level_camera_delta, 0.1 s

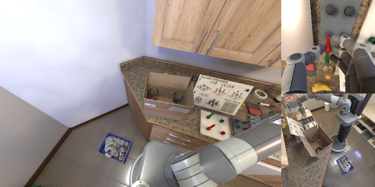R 902 817 291, 4 99 10, -95 0 32, 13, tips 0 -19 175, 30 16 178, 0 17 178, -30 16 178. Base. Camera 1848, 0 81 59, 100 0 0

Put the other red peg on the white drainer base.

R486472499500500500497t500501500i500500500m500498500r500500500 B500500500
